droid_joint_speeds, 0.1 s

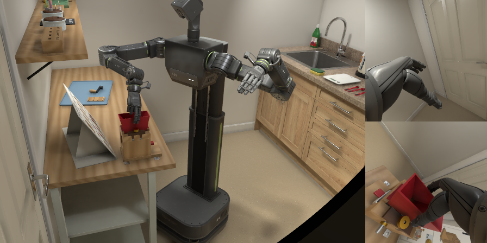R joints 88 29 -92 111 59 -59 28, 495 19 206, 19 -12 -97, 52 85 0, 76, tips 12 -5 104, 19 84 105, 5 84 105, -8 34 54, -18 32 49. L joints 133 114 -89 118 84 -66 37, 390 502 450, 57 -25 -79, -79 -45 -42, 81, tips 13 10 103, 18 -89 104, 3 -90 105, -11 -90 102, -24 -88 86. Torso joints 807. Base. Camera 1412 1080 924, -68 -57 -47, -65 76 2

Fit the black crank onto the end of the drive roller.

[0.09, -0.01, 0.07, 0.02, 0.12, -0.08, -0.02, 0.05, 0.000, 0.000, 0.000, 0.000, 0.000, 0.000, 0.000, 0.000, 0.000, 0.000, -0.010, 0.007, 0.000, 0.000, 0.000, 0.00, 0.00, 0.00, 0.00, 0.00, 0.00, 0.00, 0.00, 0.000, 0.000, 0.000, 0.000, 0.000, 0.000, 0.000, 0.000, 0.000, 0.000, 0.000, 0.000, 0.000, 0.000, 0.000, 0.000, 0.000, 0.000, 0.00]
